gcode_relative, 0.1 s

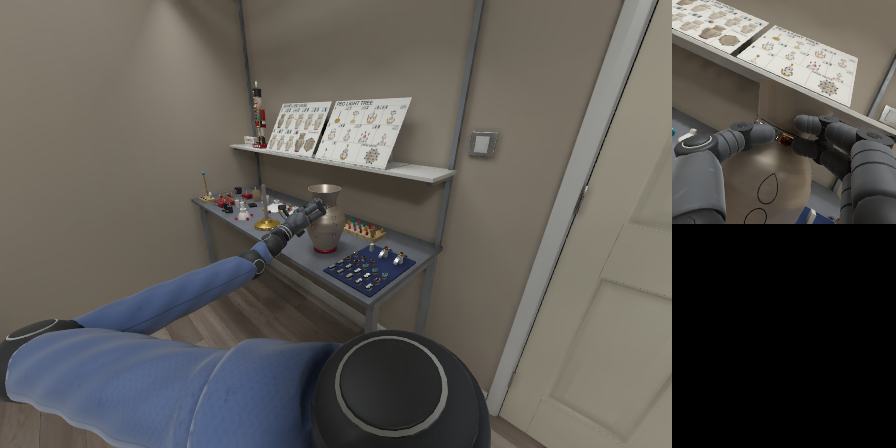R 452 -983 969, -23 -93 28, -87 33 38, 20, tips 0 -22 159, 15 21 160, -15 21 160. Base. Head -72 22. Camera 85 -94 1284, 28 -88 -38, -95 -31 0

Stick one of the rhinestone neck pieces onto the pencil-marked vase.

G91 G1 X-0.1 Y0.4 Z0.2 A0.0 B0.0 C0.0 S21.1
